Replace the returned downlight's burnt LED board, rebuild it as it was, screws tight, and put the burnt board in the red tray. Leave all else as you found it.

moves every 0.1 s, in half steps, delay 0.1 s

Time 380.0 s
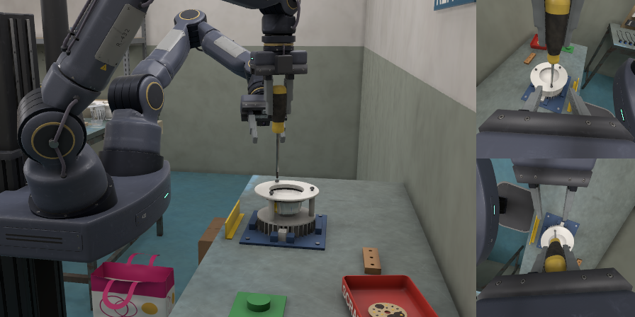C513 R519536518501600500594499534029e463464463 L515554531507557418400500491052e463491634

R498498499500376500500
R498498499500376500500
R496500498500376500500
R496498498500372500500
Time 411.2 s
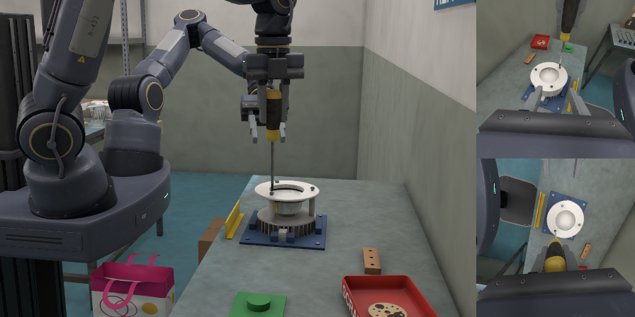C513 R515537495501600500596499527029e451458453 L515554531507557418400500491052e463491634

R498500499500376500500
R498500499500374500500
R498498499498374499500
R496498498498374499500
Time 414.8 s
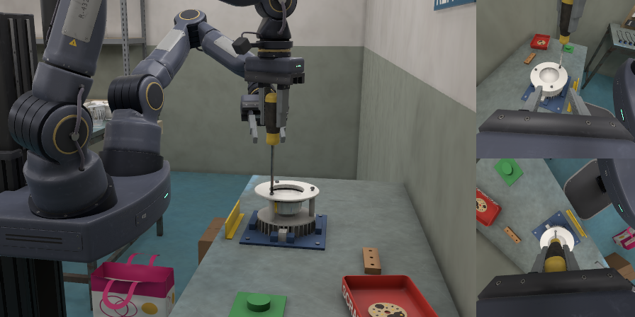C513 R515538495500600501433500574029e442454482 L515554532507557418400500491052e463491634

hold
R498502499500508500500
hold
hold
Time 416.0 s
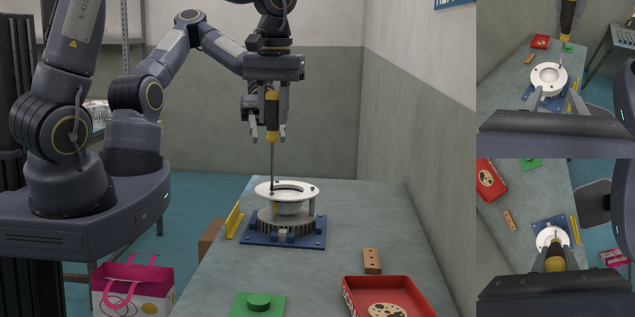C513 R515537495500600500404500528029e442454477 L515554531507557418400500491052e463491634

R496498498500376500500
R496498498500374500500
R496498498500374500500
R498498499500376500500
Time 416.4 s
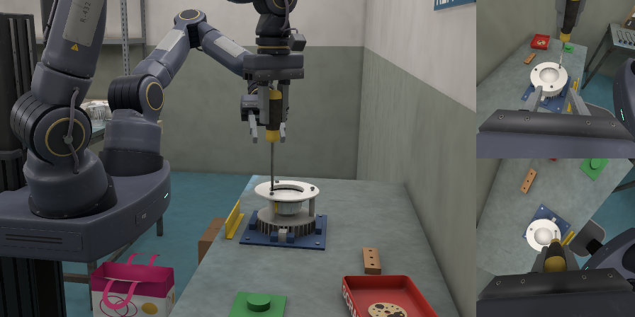C513 R515537495500600500418500443029e444454470 L515554531507557418400500491052e463491634

R498498499500374500500
R498498499500374500500
R496498498500374500500
R496498498500374500500
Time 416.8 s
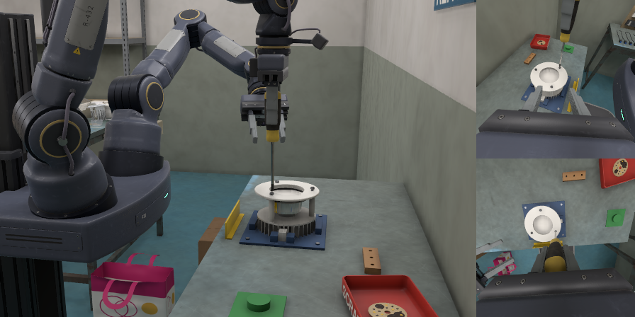C513 R515537495500600500494500400029e446455464 L515554531507557418400500491052e463491634

R498500499500378500500
R498500499498374499500e509506484
R499498497498376499500
R496498498500372500500
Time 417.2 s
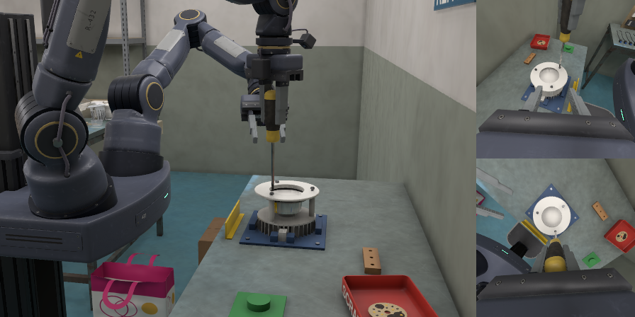C513 R515537495500600499574499433029e448456460 L515554531507557418400500491052e463491634

R497498497500374500500
R498498499500376500500
R498498499498376499500
R498500499498376499500
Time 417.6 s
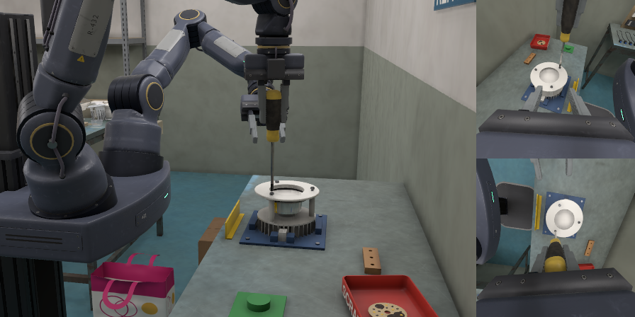C513 R515537495500600500599500515029e450458455 L515554531507557418400500491052e463491634

R496500498500374500500
R498498499500374500500
R498498499500374500500
R498498499500374500500
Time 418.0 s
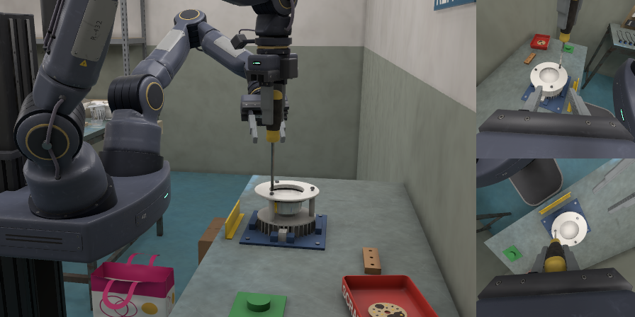C513 R515537495501600500539500592029e453460449 L515554531507557418400500491052e463491634

R498498499500376500500
R496500498500382500500
R496506498500424500500
R498512499500480500500
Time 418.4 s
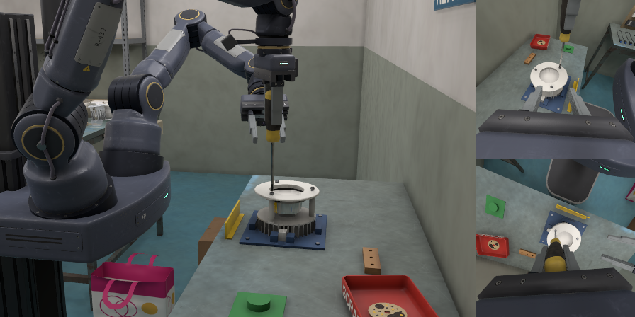C513 R515537495500600500468500595029e455462446 L515554531507557418400500491052e463491634

R498510499500544500500
R498504499501594498500
R496502498501622498500e484484526
R498502499501628498500
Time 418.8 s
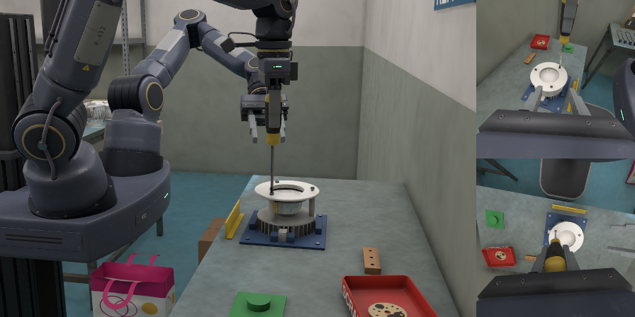C513 R515539495501600500504500600029e455462447 L515554531507557418400500491052e463491634

R498502499500630500500
R498502499503626499500
R498502499503628499500
R498502499501630498500
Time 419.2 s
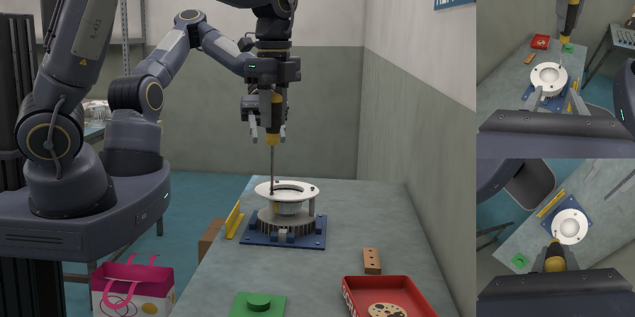C513 R515539495500600500581500558029e452459452 L515554531507557418400500491052e463491634

R498502499501628498500
R498502499501628498500
R498502499503626499500
R498502499503630499500
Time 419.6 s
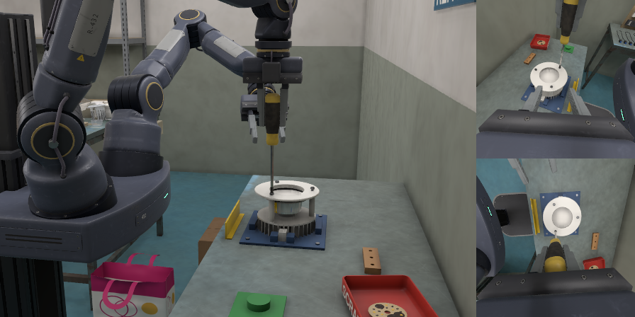C513 R514539495500600499592500462029e450457457 L515554531507557418400500491052e463491634

R498502499501626498500
R500502500501628498500
R500502500501628498500e490492531
R499502497501628498500
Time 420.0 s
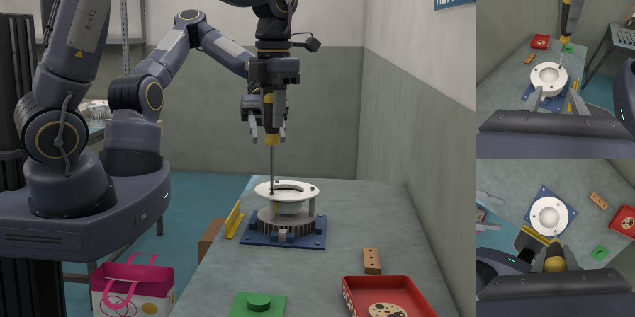C513 R514539495499600499539500408029e448456461 L515554531507557418400500491052e463491634

R499502497501630498500
R499502497501628498500
R498502499501628498500
R498502499501630498500
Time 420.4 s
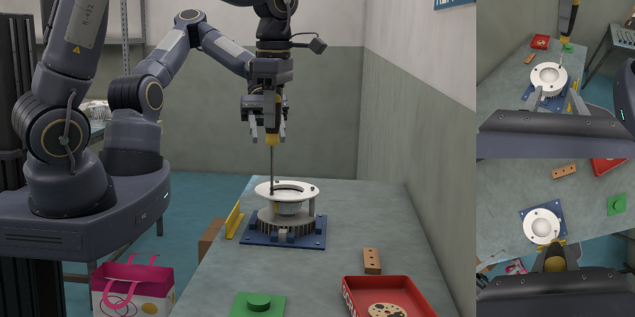C513 R515539495499600500452500412029e446455466 L515554531507557418400500491052e463491634

R498502499501626498500
R499502497500628500500
R499502497500628500500
R499504497500628500500e489500543
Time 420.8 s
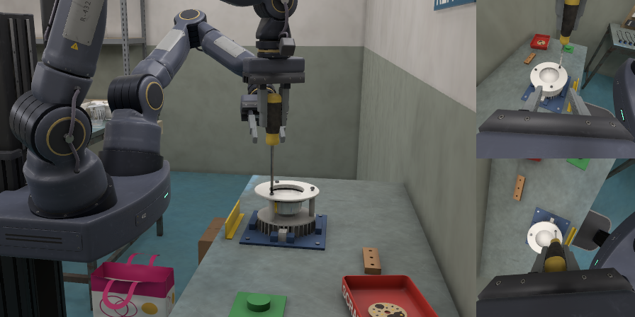C513 R515539495500600501401500484029e444454472 L515554531507557418400500491052e463491634

R496504498498626499500
R496504498498630499500
R496504498500628500500
R497504497500622500500
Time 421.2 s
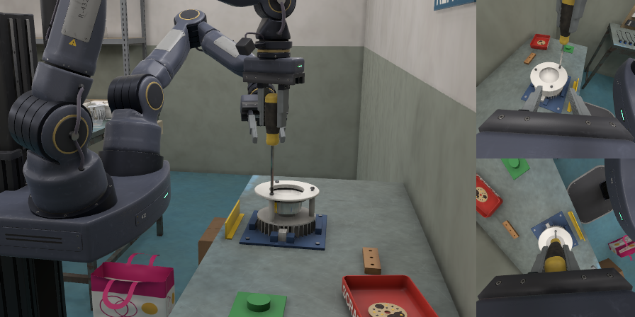C513 R515539495500600500425500566029e442454480 L515554532507557418400500491052e463491634

R498502499500580500500
hold
hold
hold
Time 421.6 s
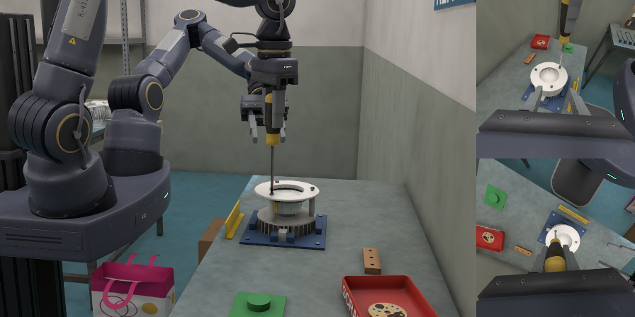C513 R515539495500600500462500592029e441455486 L515554531507557418400500491052e463491634

R496496498
R496488498501494498500
R496488498500452500500
R496492498500406500500
R499498497500380500500
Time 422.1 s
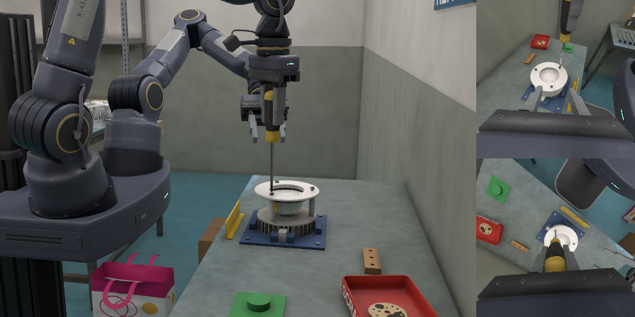C513 R514537495500600500442500581029e440454484 L515554532507557418400500491052e463491634

R499498497500376500500
R498498499500376500500
R496498498500378500500
R496498498500374500500
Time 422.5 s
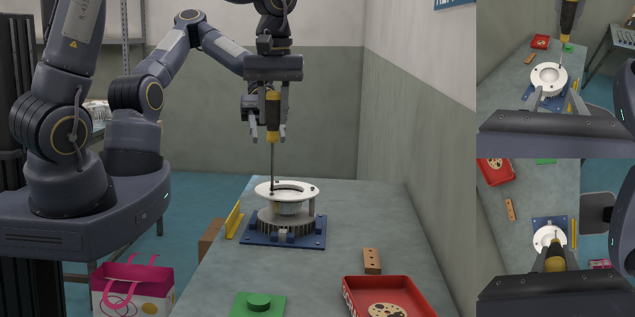C513 R515537495500600500400500506029e443454476 L515554532507557418400500491052e463491634

R496498498500376500500
R498498499500374500500
R499498497500376500500
R499498497500372500500
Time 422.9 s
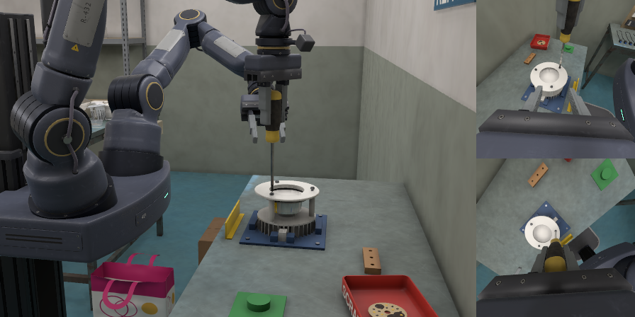C513 R515537495500600500433500426029e445454469 L515554531507557418400500491052e463491634

R496498498500376500500
R496498498500376500500
R496498498498376499500
R498500499498378499500
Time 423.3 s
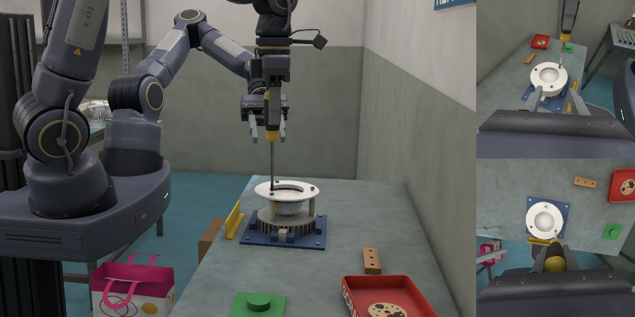C513 R515537495500600500516500401029e447455463 L515554531507557418400500491052e463491634

R498500499500374500500
R498498499500374500500e509506484
R498498499500376500500
R496498498498376499500
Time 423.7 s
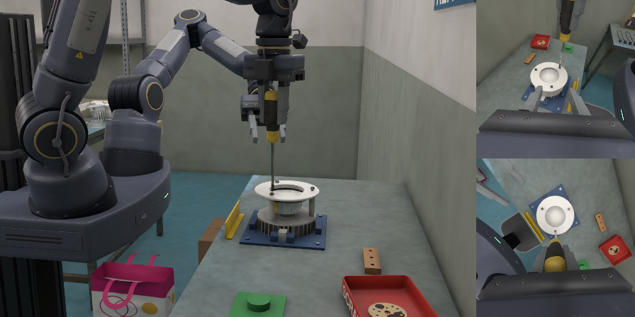C513 R515537495500600500587500451029e449456459 L515554531507557418400500491052e463491634

R497498497498374499500
R498498499500376500500
R498498499500376500500
R498500499500374500500
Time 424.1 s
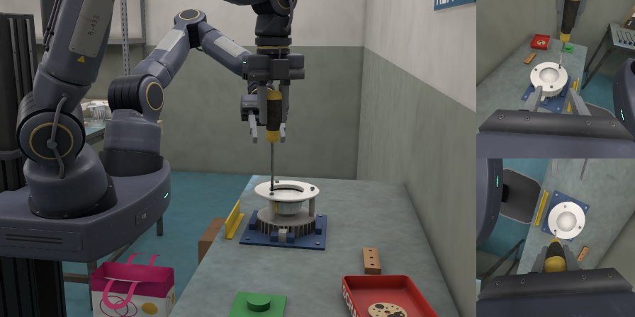C513 R515537495500600500593500537029e450458454 L515554531507557418400500491052e463491634

R496500498500374500500
R498498499500374500500
R498498499500374500500
R498498499498376499500
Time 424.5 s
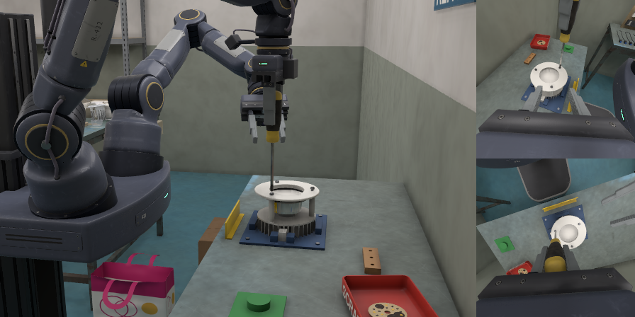C513 R515537495500600500528500596029e453460450 L515554531507557418400500491052e463491634

R496500498498384499500
R496506498500422500500
R498512499502478501500
R498510499502546501500
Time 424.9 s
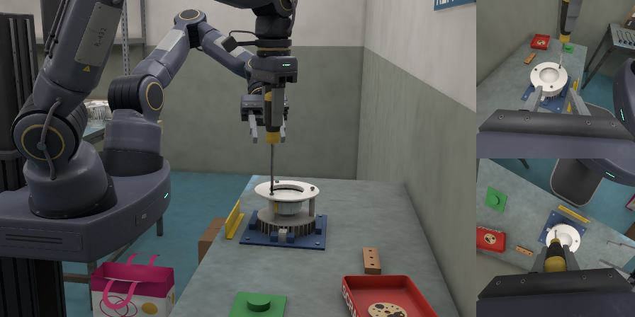C513 R515538495500600500463500593029e455462446 L515554531507557418400500491052e463491634

R498504499501596498500
R496502498501622498500
R498502499500624500500
R498502499502626501500
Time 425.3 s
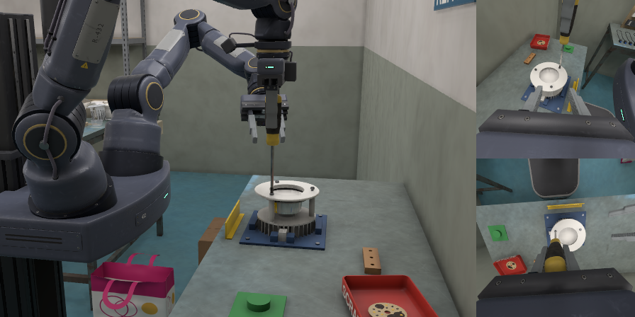C513 R515539495501600500528500596029e454461448 L515554531507557418400500491052e463491634

R498502499501626498500
R498502499501630498500
R498502499501628498500e488488530
R498502499503628499500
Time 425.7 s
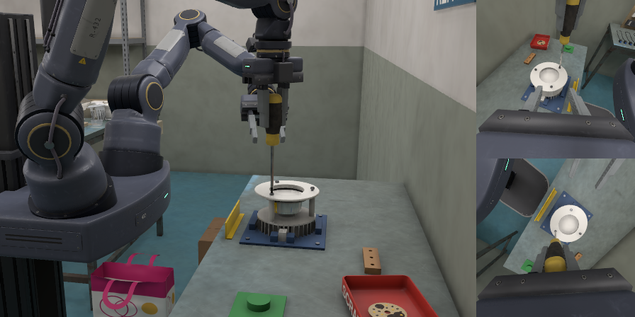C513 R515539495500600499592500539029e452459453 L515554531507557418400500491052e463491634

R498502499501628498500
R498502499501628498500
R498502499501626498500
R498502499503626499500
